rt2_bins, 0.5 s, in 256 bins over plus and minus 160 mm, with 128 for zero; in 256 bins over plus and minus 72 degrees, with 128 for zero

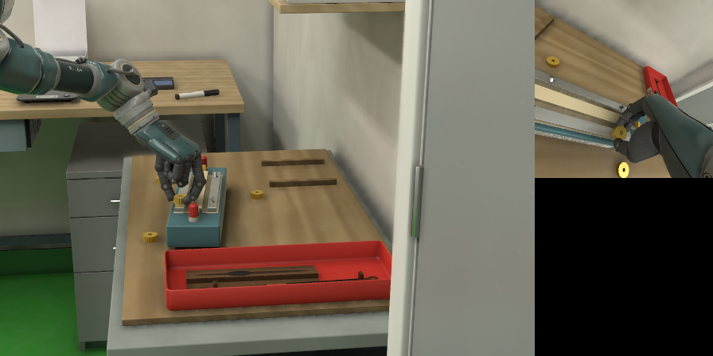R 424 -282 81, 0 -1 -100, 93 -37 0, 17, tips 14 31 124, 24 62 125, 6 63 125, -10 42 56, -22 42 51. Base. Camera 415 -1785 623, 10 94 -32, 99 -11 0

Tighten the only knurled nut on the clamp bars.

0 128 129 128 128 129 103 250 129 127 127 128 128 128 128 128 128 128 129 128 128 128 128 128 128 128
